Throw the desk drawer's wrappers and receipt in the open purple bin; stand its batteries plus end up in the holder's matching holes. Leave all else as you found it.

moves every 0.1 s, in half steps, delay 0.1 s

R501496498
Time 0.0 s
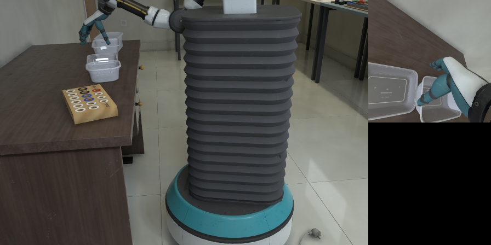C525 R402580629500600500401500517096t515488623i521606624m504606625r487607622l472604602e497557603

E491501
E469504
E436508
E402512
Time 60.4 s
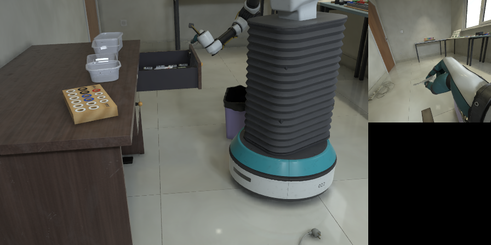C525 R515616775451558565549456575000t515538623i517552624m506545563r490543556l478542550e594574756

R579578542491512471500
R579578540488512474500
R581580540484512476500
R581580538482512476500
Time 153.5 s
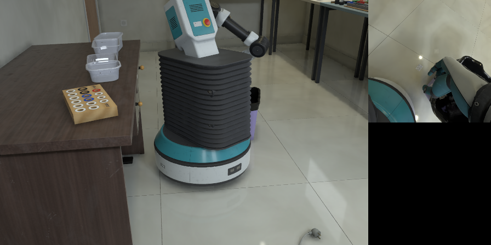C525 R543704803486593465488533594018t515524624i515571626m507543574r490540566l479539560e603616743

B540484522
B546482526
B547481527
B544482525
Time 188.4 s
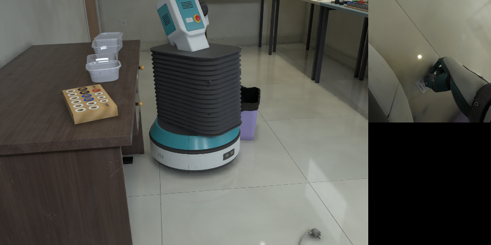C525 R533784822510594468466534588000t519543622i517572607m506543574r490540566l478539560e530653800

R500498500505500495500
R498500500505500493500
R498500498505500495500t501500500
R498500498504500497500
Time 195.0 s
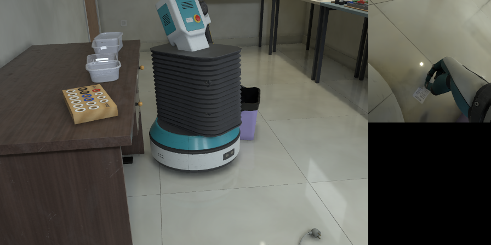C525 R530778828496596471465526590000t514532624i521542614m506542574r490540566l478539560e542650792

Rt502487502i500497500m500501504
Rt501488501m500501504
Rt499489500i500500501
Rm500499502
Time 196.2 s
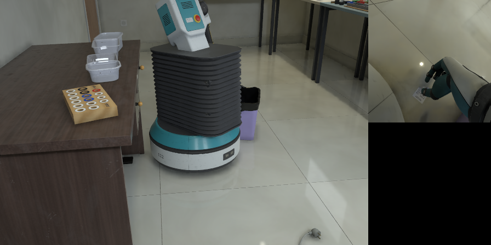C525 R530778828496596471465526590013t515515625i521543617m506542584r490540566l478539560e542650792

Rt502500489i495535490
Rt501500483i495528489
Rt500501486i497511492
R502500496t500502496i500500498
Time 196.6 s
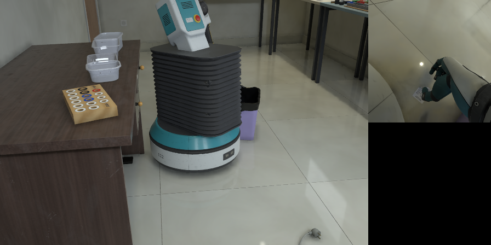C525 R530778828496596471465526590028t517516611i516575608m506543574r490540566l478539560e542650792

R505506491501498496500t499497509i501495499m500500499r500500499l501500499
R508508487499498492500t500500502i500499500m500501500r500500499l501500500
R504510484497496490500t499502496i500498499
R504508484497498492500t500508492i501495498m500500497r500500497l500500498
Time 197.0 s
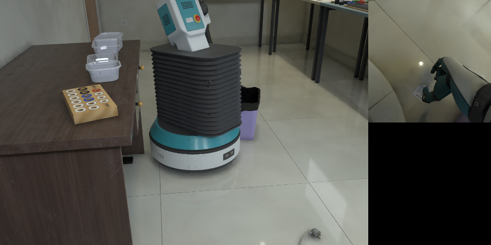C525 R532780826500595470465528589026t516517611i517573607m506544574r490540566l479539559e539651793

R503508488499500494500t500511495i501491497
R505506489497502496500t500499498i499504501m500500501r500500501l500500501
R503506490497502496500t500497499i499507502l500500502
R505506489497498496500
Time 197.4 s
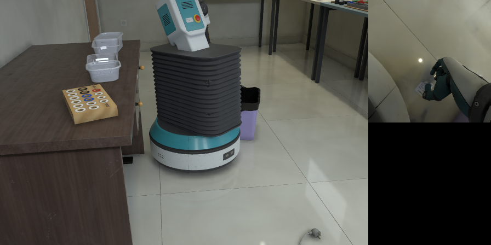C525 R533782823503595468466531589022t516521606i517572607m506544574r490540565l479539559e536652795

R508506481495492493500
R511504479495490495500
hold
hold
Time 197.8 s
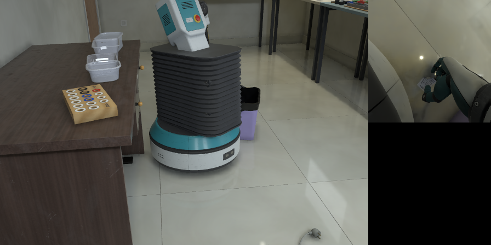C525 R534783820507594466463535586024t516520606i517574607m506544574r490540566l478539560e534652797

hold
hold
hold
R503500488498494498500
R505502478495488495500
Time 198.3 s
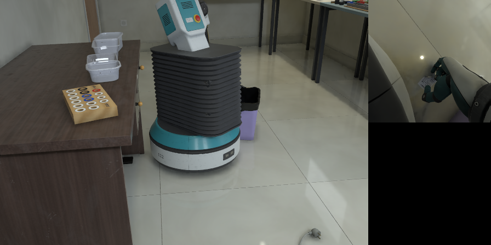C525 R535784819509593465461536585024t516520606i517574607m506544574r490540566l478539560e534652797

R503504480495492495500
R499502492499498496500
hold
hold
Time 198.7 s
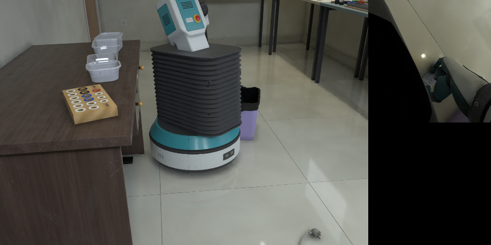C525 R535785817512592464460538584024t516520606i517574607m506544574r490540566l478539560e531653800

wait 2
Rt504507501
Rt505513500
Rt504512500
Rt503512500
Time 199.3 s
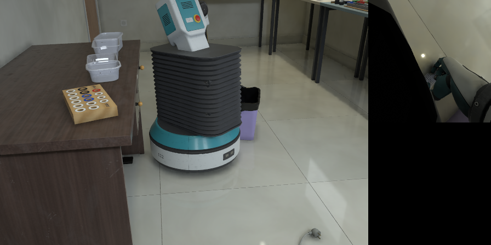C525 R535785817512592464461538584014t520530606i517574607m506544574r490540566l478539560e531653800

Rt502511500
Rt502511500
Rt501509500
Rt500508501
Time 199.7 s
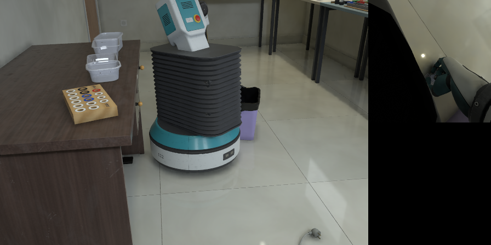C525 R535785817512592464461538584001t523543607i517574607m506544574r490540566l478539560e531653800

Rt500507502
Rt500506503
Rt499503504
Rt498500504
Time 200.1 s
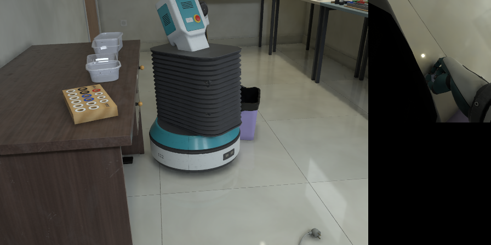C525 R535785817512592464461538584000t522551611i517574607m506544574r490540566l478539560e531653800

Rt498499504
Rt498499504
Rt498499503
Rt498498503
Rt499498503
hold
Rt499499502
Rt499498502
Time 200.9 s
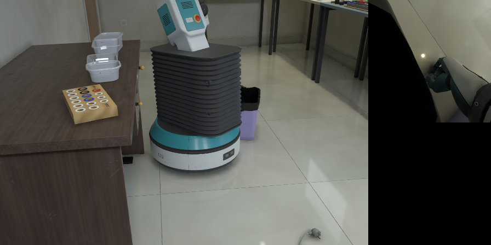C525 R535785817512592464461538584000t519547619i517574607m506544574r490540566l478539560e531653800

hold
Rt500498501
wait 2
Rt500494502
Rt499492503
Rt499491503
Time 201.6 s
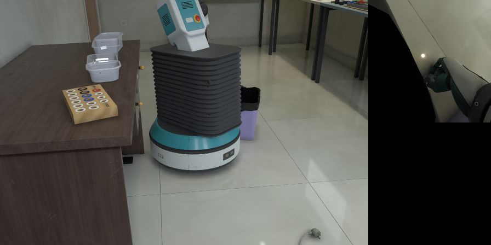C525 R535785817512592464460538584001t518543621i517574607m506544574r490540566l478539560e531653800

Rt501499501
Rt500503500
Rt499506499
Rt499503499
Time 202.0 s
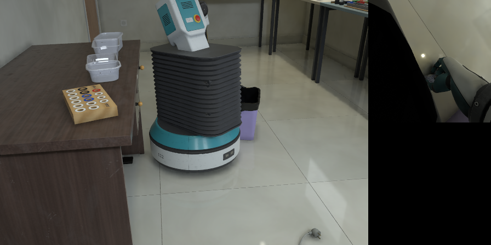C525 R535784817512592464461538584004t518540623i517574607m506544574r490540566l478539560e531653800

Rt501500500
Rt501500500
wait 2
R500498500501502496500
R500498500501504494500
R498498498
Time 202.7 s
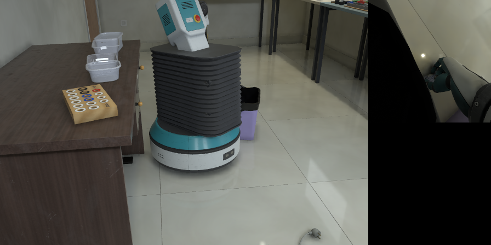C525 R535785818514592464462539584006t519538623i517574607m506544574r490540566l478539560e529653801

hold
Rt501502499
hold
Rt501502500
Ri502497502
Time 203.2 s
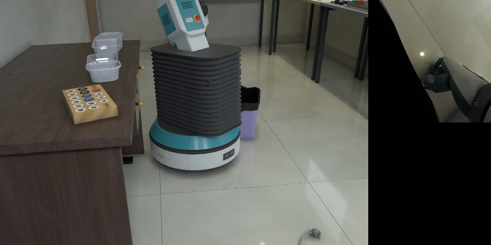C525 R535785818514592464463539584006t519538623i517574607m506544574r490540566l478539560e528652802

hold
Ri502497502
Ri502497502
Ri502497502
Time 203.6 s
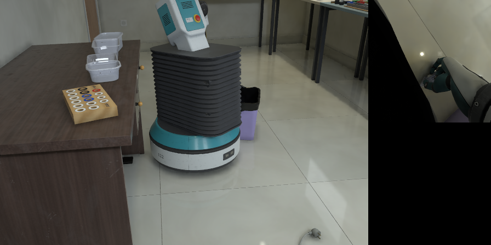C525 R535785818514592464463539584004t519538623i519571610m506544574r490540566l478539560e528652802

Rt502502499i502496501
Rt503502499i502496501
Ri502496501
Rt501501500i501496501
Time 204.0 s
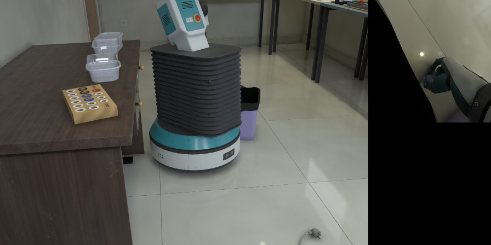C525 R535785818514592464463539584001t520538623i522566612m506544574r490540566l478539560e528653802

hold
Rt496501500i500496501
Rt493502499i500496501
Rt491502499i500496501
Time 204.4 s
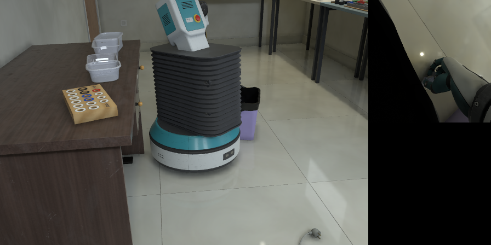C525 R535785817514592464463539584000t518539623i522561613m506544574r490540566l478539560e528652802

Rt491502498i500496501
Rt496501499i500496501
Rt500501500i500496501
R502496500t502500500i499496500
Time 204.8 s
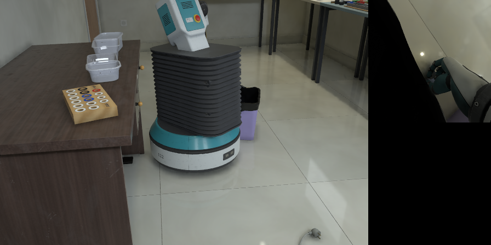C525 R535785817514592464463539584000t512540622i522556615m506544574r490540566l478539560e528653802

Ri499496500
Ri500496500
Ri500496500
Ri500496500
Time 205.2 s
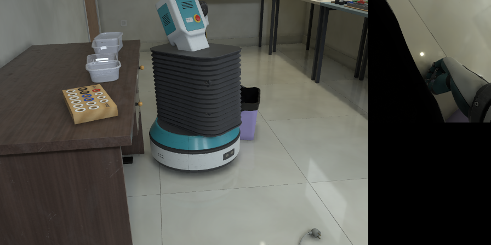C525 R535785817514592464463539584000t513540622i521552615m506544574r490540566l478539560e528653802

Ri499496500
Ri499496500
Ri500496500
Ri500496500
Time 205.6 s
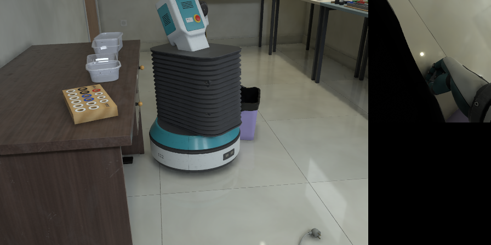C525 R535785817514592464463539584000t513538622i521548616m506544574r490540566l478539560e528652802

Ri500496500
hold
Ri499496499
Ri499496500
hold
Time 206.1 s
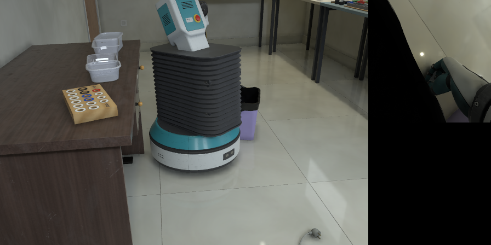C525 R535785817514592464463539584000t512536623i520545617m506544574r490540566l478539560e528652802

hold
Ri500498501
Ri500499501
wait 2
R500494500500498502500e512502487
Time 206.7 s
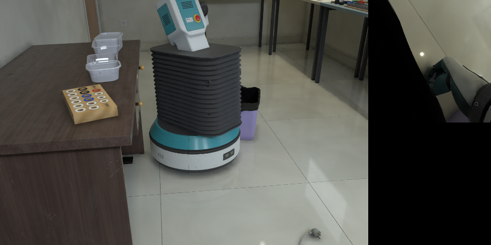C525 R535785817514592464463539584000t512535623i520544618m506544574r490540566l478539560e528652802

R500492502499496504500e521502478
R500490500499496506500
R498490502501498506500
R498490512503504506500
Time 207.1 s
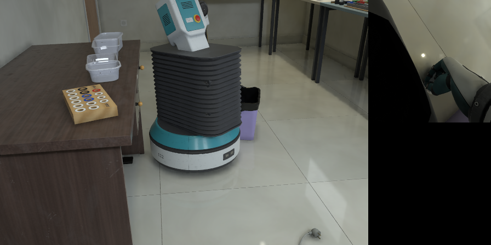C525 R535784818512592464460538583000t512535623i520544618m506544574r490540566l478539560e532653798

R495488522505510505500
R492486529507514505500
R487486525507514507500
R489482521507508507500
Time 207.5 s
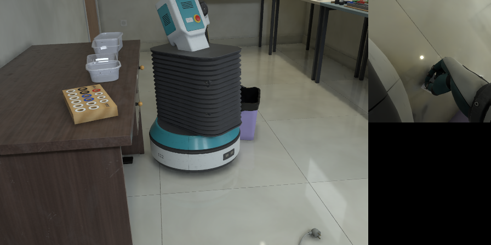C525 R533782822506594467465533588000t512535623i520544618m506544574r490540566l478539560e534652796

R489478521509502507500
R489474521507502511500
R489472525506504515500
R492478519502502512500
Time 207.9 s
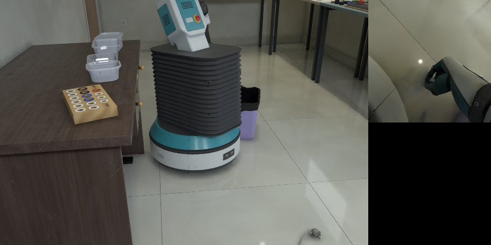C525 R531778828497596471465526590000t512535623i520544618m506544574r490540566l478539560e540651792

hold
hold
hold
hold
R497482510504498501500
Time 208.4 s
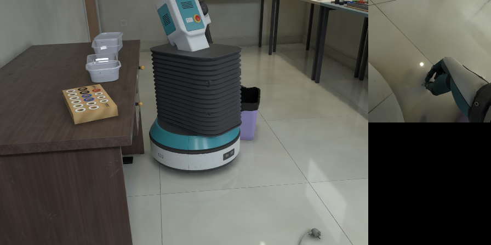C525 R530778828496596471464526590000t512535623i520544618m506544574r490540566l478539560e542650792

R491470521506494499500
R484454530506492499500
R479442538504494499500
R479428540502496500500
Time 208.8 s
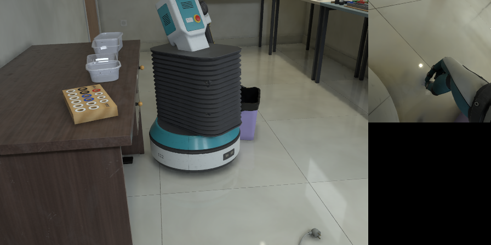C525 R528771833497596474461523589000t512535623i520544618m506544574r490540566l478539560e547649786

R478410544498498498500
R481396542497502494500
R487386539496506481500
R494384530500512472500
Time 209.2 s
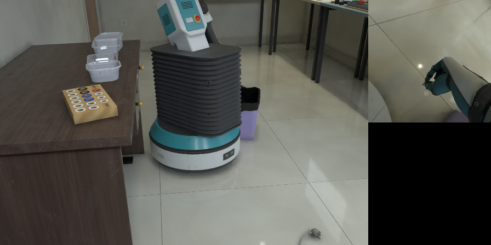C525 R525752841502596472463527589000t512535623i520544618m506544574r490540566l478539560e557644781

R505382527500514466500
R517384522500514466500
R528386520500512472500
R538384517501510478500
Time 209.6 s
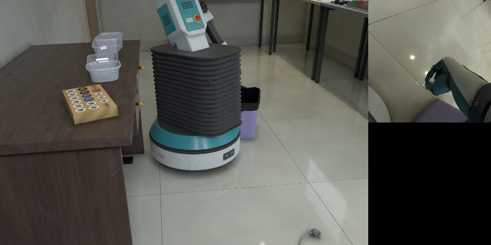C525 R527733846518594472476532592000t512535623i520544618m506544574r490540566l478539560e565639779

R549386512500508482500
R558392505500508484500
R569400497500508484500
R581412484502508484500
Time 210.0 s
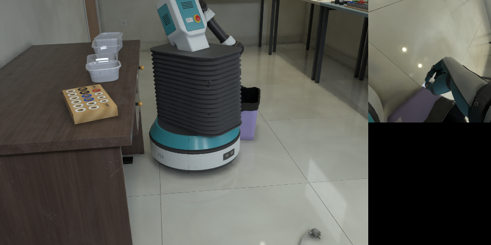C525 R539709848529592472486533593000t512535623i520544619m506544574r490540566l478539560e582625786

R592430471502510484500
R598446460500510482500
R601464450500510482500
R606478445502510484500
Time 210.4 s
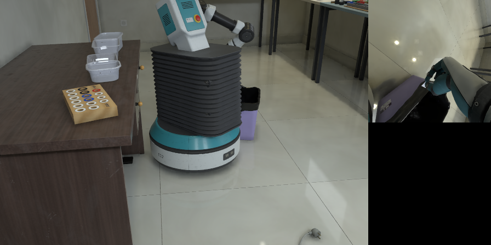C525 R555699842536589471495533594000t512535623i520545619m506544574r490540566l478539560e598596803

R608492443502508488500
R610504445501506490500
R606518447501506492500
R601534448501506494500
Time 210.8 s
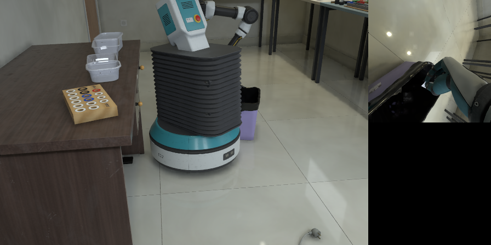C525 R576698832541586470501532595000t512535623i520545619m506544574r490540566l478539560e600581808

R591556453501504494500
R576576459501502494500
R550588468501502494500
R527586477
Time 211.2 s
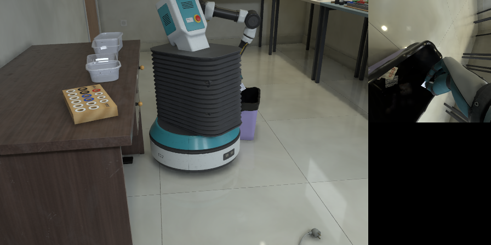C525 R594712822544584469506532595000t512535623i520545619m506544574r490540566l478539560e598594783

R514574486502502498500
R507552491
R503526494
hold
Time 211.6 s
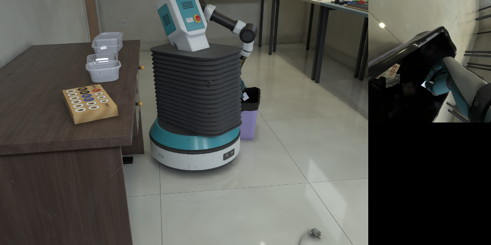C525 R596724820545584469507531595000t512535623i520545619m506544574r490540566l478539560e592607775

hold
hold
Rt501502500i500503502m500500502
Rt501490502i501518507m499502515r500499508l501499502
Rt502472504i501535510m498514536r499502529l501497517
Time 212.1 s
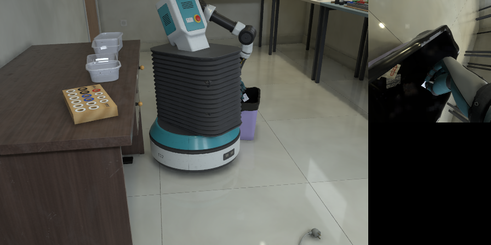C525 R596724820545584470507531595006t513530625i521557624m505544585r490539572l479538562e592607775

Rt502458501i500546505m498545546r496528551l498515541
Rt503467497i500535499m499557532r497561545l493549544
Rt501479496i500523496m500545512r499557523l493562523
Ri500513497l494547500
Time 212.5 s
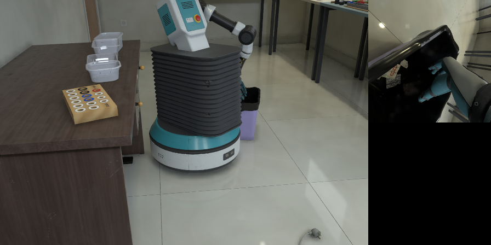C525 R596724820545584470507531595096t515490624i521599626m504602626r487597623l472591608e592607775

Rt500496499i500509497m500507499r501514498l500518494
Rr500508499l500508496
hold
Rm500501500
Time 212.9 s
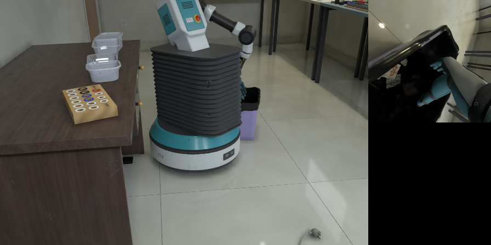C525 R596724820545584470507531595096t515488623i521606624m504606625r488607622l472604603e592607775

hold
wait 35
R500492500
R498486502e500494498
R498476504e501486494
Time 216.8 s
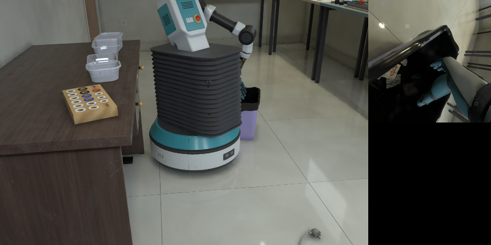C525 R596723820545584469507531595096t515488623i521606624m504606625r488607622l472604602e592606775

R496466503e499480490
R498460500e501472488
R498452500e503466488
R500444500502500500500e507458489
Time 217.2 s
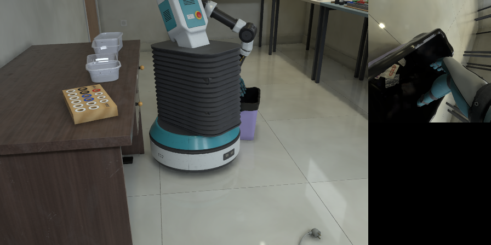C525 R595716821545584470507531595096t515488623i521606624m504606625r488607622l472604602e593600773

R500440500e509452491
R500446498e507458491
R498452500e503464492
R498458500e501470490
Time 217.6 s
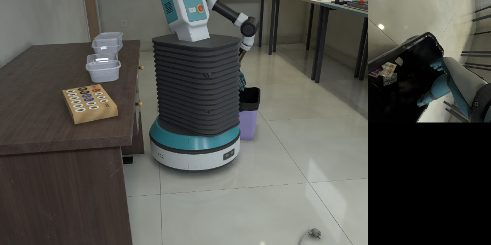C525 R595706821544585470507530595096t515488623i521606624m504606625r488607622l472604602e594592771

R500458500e499470492
R500456498e501466492
R500454500e503466492
R500456498e501466492
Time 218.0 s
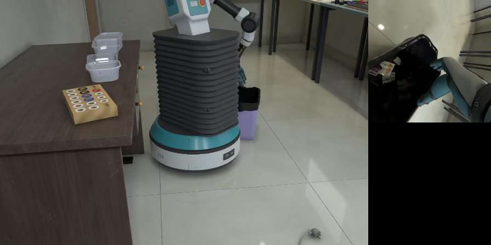C525 R595698821544585470506530595096t515488623i521606624m504606625r488607622l472604602e595585769

R500456500e501466492
R500456498e501466492
R500456498e500464494
R500456498e502464494
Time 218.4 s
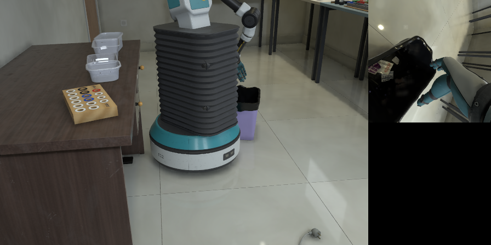C525 R595691821544585470507530595096t515488623i521606624m504606625r488607622l472604602e595578767

R498458500e500466494
R498458500e500466494
R498456500e500464496
R500456498e500466496
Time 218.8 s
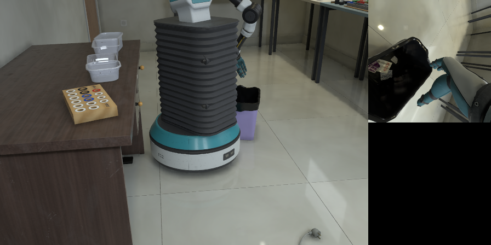C525 R595683821544585471506530595096t515488623i521606624m504606625r488607622l472604602e596571766

R500458498e500466496
R500456498e502464496
R500454500e502464498
R500456500498500500500e500464498
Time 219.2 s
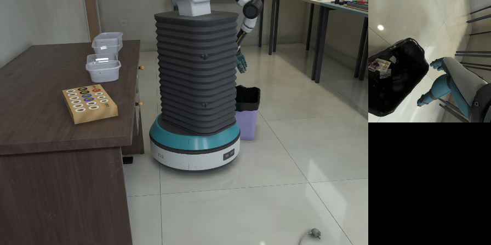C525 R595675821544585470507530595096t515488623i521606624m504606625r488607622l472604602e596564765

R500454500e500462496
R500452500e500460496
R498448498e502458494
R498448498e502458496
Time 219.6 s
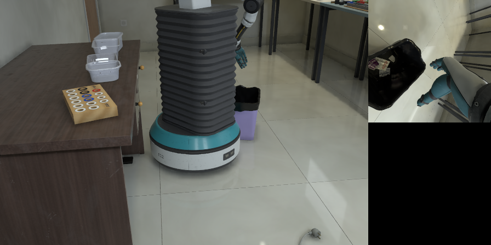C525 R595665821544584470506531595096t515488623i521606624m504606625r488607622l472604602e596556764

R500450498e502458496
R500452498e500460496
R500448498e502458496
R500448498e502456496
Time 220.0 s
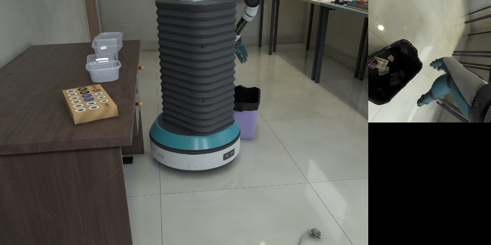C525 R595657821544584470506531595096t515488623i521606624m504606625r488607622l472604602e597548763

R500448498e502456498
R500452500e498460498
R500460500e492466497
R498468500500500498500e492474499
